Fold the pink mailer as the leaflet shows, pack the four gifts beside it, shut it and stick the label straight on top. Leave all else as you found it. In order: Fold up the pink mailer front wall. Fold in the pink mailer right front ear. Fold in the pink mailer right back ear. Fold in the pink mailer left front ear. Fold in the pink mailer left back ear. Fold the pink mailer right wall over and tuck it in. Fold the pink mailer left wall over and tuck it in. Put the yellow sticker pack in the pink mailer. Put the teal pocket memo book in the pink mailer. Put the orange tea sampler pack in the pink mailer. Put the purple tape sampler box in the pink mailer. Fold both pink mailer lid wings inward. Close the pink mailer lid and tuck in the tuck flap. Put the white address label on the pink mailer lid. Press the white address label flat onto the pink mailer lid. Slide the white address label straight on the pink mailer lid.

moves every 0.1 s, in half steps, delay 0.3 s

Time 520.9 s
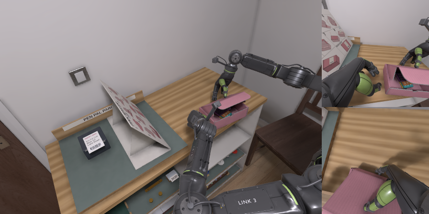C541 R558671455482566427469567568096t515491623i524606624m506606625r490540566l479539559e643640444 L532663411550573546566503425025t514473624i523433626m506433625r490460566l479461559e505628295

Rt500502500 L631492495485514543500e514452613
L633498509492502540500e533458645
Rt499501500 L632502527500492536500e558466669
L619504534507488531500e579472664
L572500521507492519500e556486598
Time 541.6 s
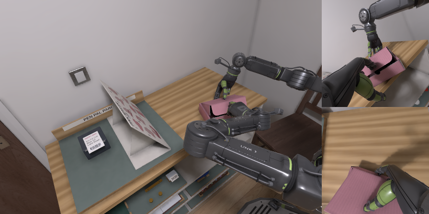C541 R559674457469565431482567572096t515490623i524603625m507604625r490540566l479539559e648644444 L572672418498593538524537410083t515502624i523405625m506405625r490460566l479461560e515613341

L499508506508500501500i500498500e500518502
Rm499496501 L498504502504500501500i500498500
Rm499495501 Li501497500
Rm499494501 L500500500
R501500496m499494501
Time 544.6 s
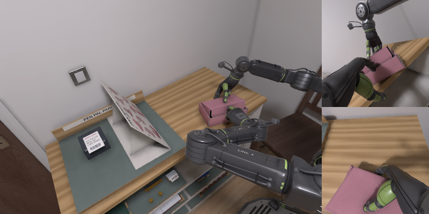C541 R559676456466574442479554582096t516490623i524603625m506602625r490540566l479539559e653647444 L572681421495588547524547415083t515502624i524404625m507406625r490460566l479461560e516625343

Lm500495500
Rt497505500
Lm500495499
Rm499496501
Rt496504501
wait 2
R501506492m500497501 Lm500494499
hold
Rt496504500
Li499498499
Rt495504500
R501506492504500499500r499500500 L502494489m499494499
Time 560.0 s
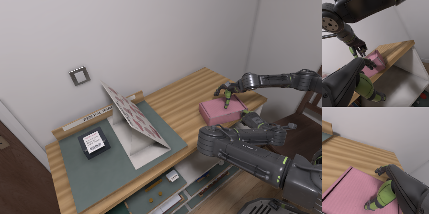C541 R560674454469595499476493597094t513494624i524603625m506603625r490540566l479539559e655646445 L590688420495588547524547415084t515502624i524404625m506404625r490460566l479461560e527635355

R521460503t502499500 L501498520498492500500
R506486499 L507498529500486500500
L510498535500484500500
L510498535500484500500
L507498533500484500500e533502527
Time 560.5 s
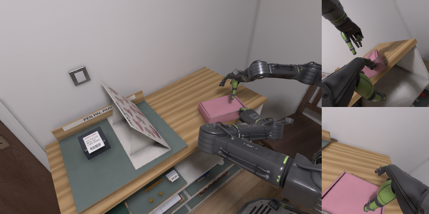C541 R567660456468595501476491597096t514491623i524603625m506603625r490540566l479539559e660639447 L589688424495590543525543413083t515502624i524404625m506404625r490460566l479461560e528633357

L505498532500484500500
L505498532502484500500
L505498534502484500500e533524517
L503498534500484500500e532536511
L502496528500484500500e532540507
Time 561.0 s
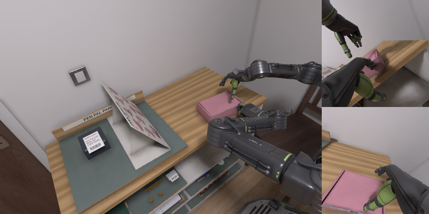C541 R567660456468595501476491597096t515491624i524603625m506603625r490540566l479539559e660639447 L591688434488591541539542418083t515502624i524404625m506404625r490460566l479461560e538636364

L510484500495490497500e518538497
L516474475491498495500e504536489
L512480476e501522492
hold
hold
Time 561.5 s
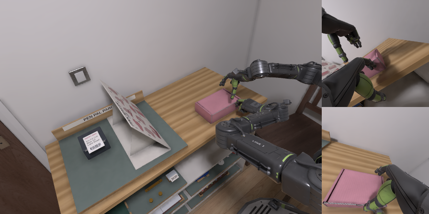C541 R567660456468595501476491597096t515491624i524603625m506603625r490540566l479539559e660639447 L593687442484591538551540424083t515502624i524404625m506404625r490460566l479461560e545644367

L500498498
hold
Lt500501500i499499501m499506500
Lt500504500i496495500m498526492
Lt500507499i493493499m499547471
Lt500508499i493493499m501543455
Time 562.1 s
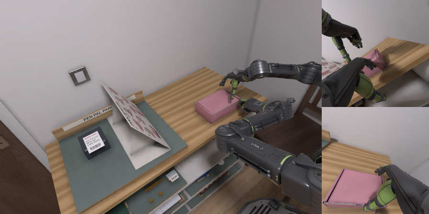C541 R567660456468595501476491597096t515491624i524603625m506603625r490540566l479539559e660639447 L594684439485592535551538423083t515502624i524404625m506404625r490460566l479461560e545647366

Lt500506499i495495499m502524463
hold
Lm500502493
Lm500500495
Rt500508501i500493501m500494500 L494498491494500499500t500495501i500505501
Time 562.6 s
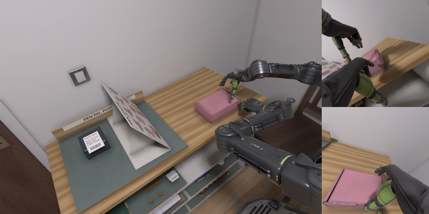C541 R567660456468595501476491597096t515491624i524603625m506603625r490540566l479539559e660639447 L594684439485592536551538423072t515512623i515394624m506456580r490460566l479461560e545647366

Rt500515501i500486501m500488500 L463494461467500495500t500489501i500512501e469500481
Rt500514500m500488500 L430490428440502493500t500487501i500512501e444488466
R499498496t500511500i500490499m500488500 L415488412429506489500t500487500i500508499e433476460
Rt500513500i500490499m500488500 L412484409429510485500t500488500i500509499e431456459
Rt500515500i500489500m500488500 L414482406436518478500t500487500i500511500e420440444
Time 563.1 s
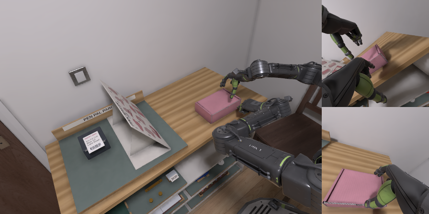C541 R567660456468595501476491597077t515501625i524593626m506595625r490540566l479539559e660639447 L589684433487597519551523417059t515504624i515405626m506456574r490460566l479461560e543647364

Rt500513500i500487500m500488500 L414476406444524466500t500487500i500513500e417452422
Rt500510500i500488500m500488500 L412472407455528457500t500489500i500512500
R503498493502496500500t500509500i500488500m500488500 L410470405463530449500t500499500i500501500
R526500475508474497500t500509500i500488500m500488500 L408468405479532445500t501491499i501510499m500500499r500500499l500499499
R552504455511450494500t500510500i500488500m500488500 L406464410497534442500t500499500i500504500m500501500r499500500l500499500
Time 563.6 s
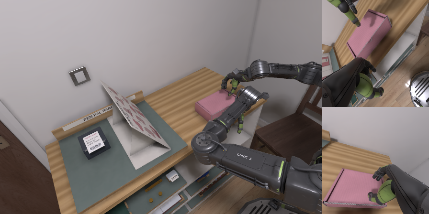C541 R567660456468595501476491597040t515521624i524576625m506576625r490540566l479539559e660639448 L565680406504593462534463414031t515485624i515422625m506456574r490460566l479461560e522636349

R564506447513440494500t500508500 L405460412513534443500t500497500m500500501
R566508447515438495500t501510497i499495498m500495498r500500499l500500499e604488493 L405458416526534445500t500491499i500509499m500500499r500500499l501500500
R564508447515438495500t500503500i500497500m500496500r499500500l500501500 L402456423541530451500t502477494i503522493m500500497r500500497l500500498
R562506447515438494500t500510497i499495499m500495498r500500499l500500499 L401456429552524459500t499500500i500498500m500499500r501500500l500501500
R562506445515438494500t502522491i498488496m500489495r500500497l500501498 L404458434560520468500t499508502m500500502r500500501
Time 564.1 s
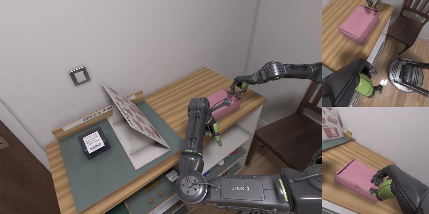C541 R578661447472596500443483580010t515534625i524559625m506559625r490540566l479539559e674640448 L541670381533580451483454413021t515479624i515429625m506457574r490460566l478460560e507638315

R564506445515438494500t500503499i500498499m500498499r500500501l501500500 L405458440567518475500t499513503m500500502
R564506447513438494500t501510496i499495498m500495498r500500499l501500499 L409460448570512485500i499495501
R559506452514442496500t499493502i500503501m500504502r500500502l500500502 L412464457572506494500
R538502470508464497500t500495502i500501501m500503502r500500499l500500499 L415466465573502502500
Rt499492503i501504501m500504502r500500501l500500501 L416468469574500508500
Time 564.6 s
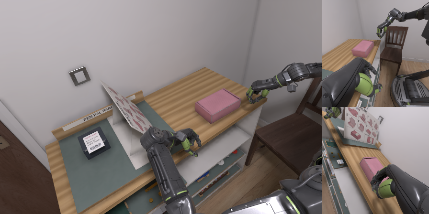C541 R595663432478597502408478532000t516544621i523554624m506553623r490540565l479539558e700634442 L514658365553584487457513411019t515477624i516429625m506456574r490460566l478461559e508640288

Rt500501500i500499500m500499500 L417472473575496512500
R500500502500500500500t500498501i500501501m500501501 L423476476569496511500
Rl500500501 L455484485542498507500
L489494496515500504500
hold
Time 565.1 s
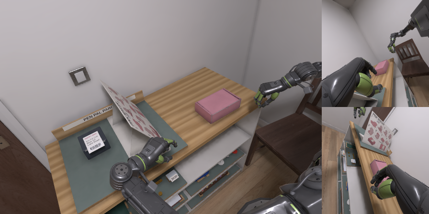C541 R602664426479598502403479510001t515540623i524556625m506555625r490540566l479539559e710630438 L490650358549574545456566439021t515478624i515428625m506457574r490460566l478461559e511643280

hold
hold
hold
L504498501
R504500499
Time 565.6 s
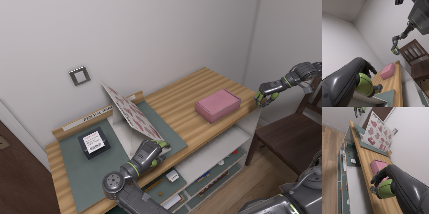C541 R602664427479598502403479510004t515538624i523557626m506556626r490540566l479539560e710630438 L486648358547569555454572448021t515478624i515428625m506457574r490460566l478461559e511645282

L504496501
hold
hold
hold
R502498500 B501502499
B502507497
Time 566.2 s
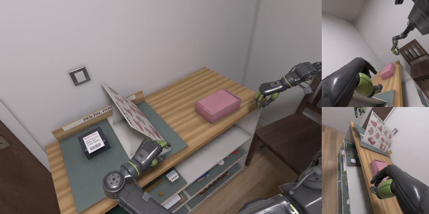C541 R602664427479598502403479510004t515538624i523557626m506556626r490540566l479539560e710630438 L486648358547569554454572448021t515478624i515428625m506457574r490460566l478461559e511645282

B504514494
B506522490
B508530487
B510536484
B511542481
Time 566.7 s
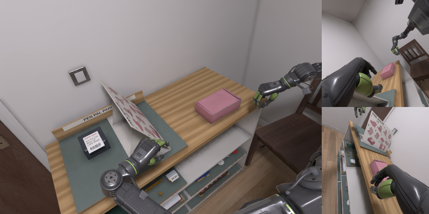C541 R600664426479598503403479511004t515538624i523557626m506556626r490540566l479539560e708630436 L484648359548569554453572448021t515478624i515428625m506457574r490460566l478461559e507645282

B513548479
B515552477
L500500498 B516556475
B517559473
B518562472
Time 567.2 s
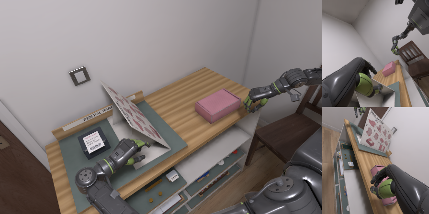C541 R587664419479598504404479517004t515538624i523557626m506556626r490540566l479539560e695630422 L467648359551569551450572451021t515478624i515428625m506457574r490460566l478461559e485645281

B518563472
B518563472
B518563472
B518562472
B517560473
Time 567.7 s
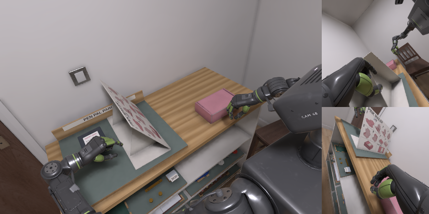C541 R562664410480598506406479528004t515538624i523557626m506556626r490540566l479539560e673630403 L436648364557569545445572457021t515478624i515428625m506457574r490460566l478461559e449645284

B516557475
B515553477
B513548478
B512542480
B510537483
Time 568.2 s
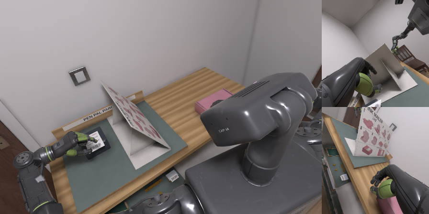C541 R538664404481598508410479537004t515538624i523557626m506556626r490540566l479539560e648630385 L408648371561569539441572463021t515478624i515428625m506457574r490460566l478461559e413645291

B508530487
B506523490
B504516493
B502509496
hold
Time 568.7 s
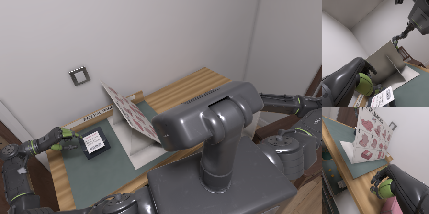C541 R524664402482598510412479543004t515538624i523557626m506556626r490540566l479539560e631630374 L392648377563569535439572467021t515478624i515428625m506457574r490460566l478461559e390645297

hold
hold
hold
hold
hold
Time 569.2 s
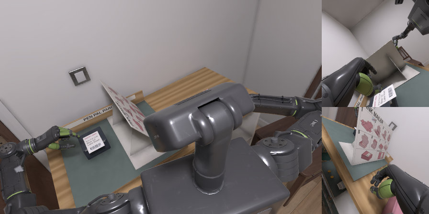C541 R522664401481598510413479544004t515538624i523557626m506556626r490540566l479539560e627630372 L390648378564569534439572468021t515478624i515428625m506457574r490460566l478461559e385645298

hold
hold
L510532500t500499500i500501500
L517566503t500494499i500506499m500500499
L519578505500498500500t500499500i500501500m499500500
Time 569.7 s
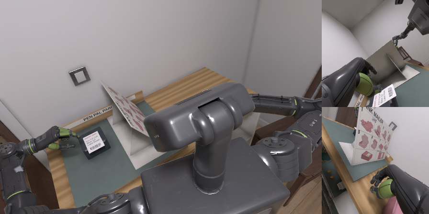C541 R522664401482598510413479544004t515538624i523557626m506556626r490540566l479539560e627630373 L390648378564569534439572468021t515478624i515428625m506457574r490460566l478461559e385645298

L519570505m500500501
L521554505m500500501
L524538508
L522528511498500502500
L520520509e502504500
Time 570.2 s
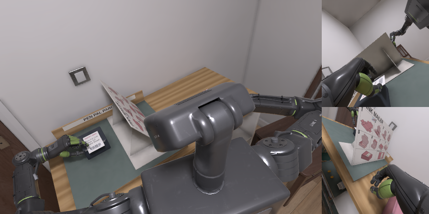C541 R522664401482598510413479544004t515538624i523557626m506556626r490540566l479539560e627630373 L394665380564569535439572467018t515476624i515430625m506457574r490460566l478461559e387651297

L513510504
hold
L502498498
hold
Lt500495500i500505500
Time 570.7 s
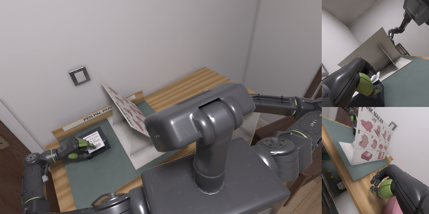C541 R522664401481598510413479544004t515538624i523557626m506556626r490540566l479539560e627630373 L398672382563570534439572467019t515477624i515430625m506457575r490460566l478461559e388654297

hold
Lt500495500i500505500
Lt500495500i500505500
Lt500496500i500505500
Lt500496500i500506500
Lt500496500i501506500
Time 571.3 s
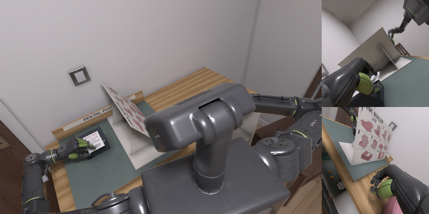C541 R522664401481598510413479544004t515538624i523557626m506556626r490540566l479539560e627630373 L398672382563570534439572467011t515472624i516435626m506457575r490460566l478461559e389654297

Lt500496500i501506500
Lt500496500i501506500
Lt500495500i500501499
Lt500495500
Lt500495500
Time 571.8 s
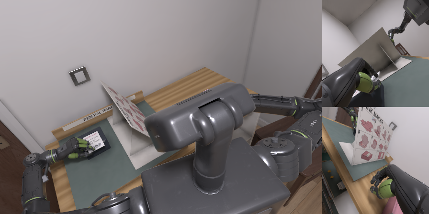C541 R522664401481598510413479544004t515538624i523557626m506556626r490540566l479539560e627630373 L398672382563570534439572467001t515465624i516442626m506457575r490460566l478461559e388654297

Lt500495500
Lt500493497i501508497m500500499
Lt502480491i504522491m500500497r500499498l501499498
Lt504470482i507534482r500500497
Lt505470481i508536479m500500497l501499497
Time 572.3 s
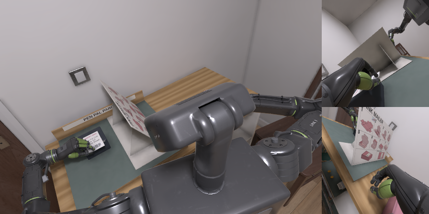C541 R522664401481598510413479544004t515538624i523557626m506556626r490540566l479539560e627630373 L398672382563570534439572467000t515459625i516441625m506457575r490460566l478461559e389654297

R500498498 Lt505471483m500500497r500500497
Lt504473484m500500497r500500497l500500498
Lm500500497r500500497l500500498
Lm500500497r500500497l500500498
L497498496m500500497l500499498
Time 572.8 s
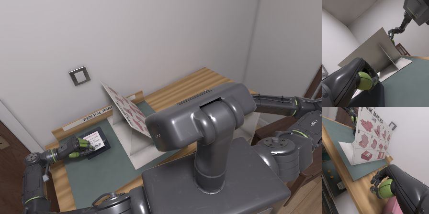C541 R522664401481598510413479544004t515538624i523557626m506556626r490540566l479539560e627630373 L399671382563570534439572467000t516453622i516444625m506456570r490460562l479460556e389654297

L495490497m500500497r500499497l500499498
L496480499
L492468501m500500497l500499498
L491464506
L487458510m500499498r500499499
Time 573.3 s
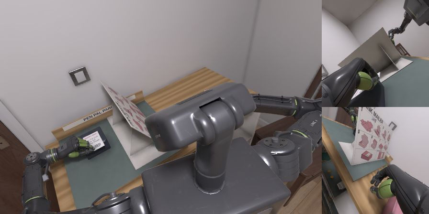C541 R522664401481598510413479544004t515538624i523557626m506556626r490540566l479539560e627630373 L398670382563570534439572467000t516453622i516444625m506456566r490459558l478459553e388654297

L488454516
L489452520
L491448520r499499499
L489444520
L487440520
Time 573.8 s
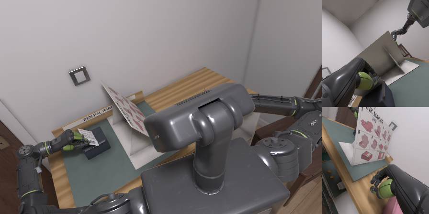C541 R522664401482598510413479544004t515538624i523557626m506556626r490540566l479539560e627630373 L395660386563570534439572467000t516453622i516445625m507455563r490458556l478458551e388651301

L489432518
L492430513e496464525
L497454507
L500482500502498500500
hold
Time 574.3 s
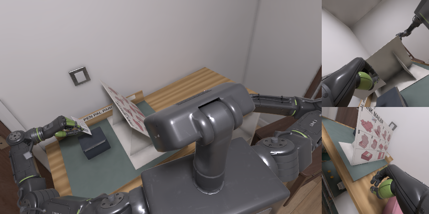C541 R522664401481598510413479544004t515538624i523557626m506556626r490540566l479539560e627630373 L392644391563570534438571467000t516453622i516445625m507455563r490458556l478458551e387645311

Lt504474485i508535479r500499500
hold
hold
L512454500
L520412499
